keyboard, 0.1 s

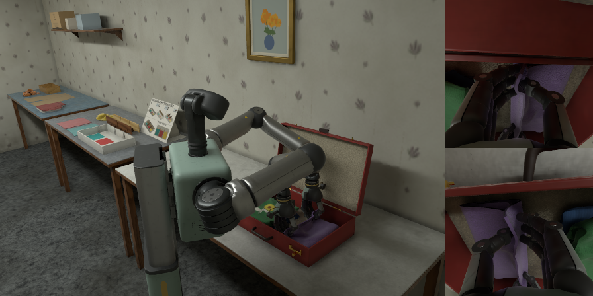R 223 907 1302, 8 99 -8, -63 11 77, 5, tips 0 -12 143, 23 5 144, 0 11 147, -23 6 145. L 361 908 1419, 5 99 -10, 63 -11 -77, 5, tips 0 11 144, 23 -7 145, 0 -11 147, -23 -4 145. Base. Camera 949, -2 36 93, 100 6 0

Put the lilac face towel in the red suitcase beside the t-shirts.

R> a2 f1 w3 x5 L> a2 f1 w3 x5
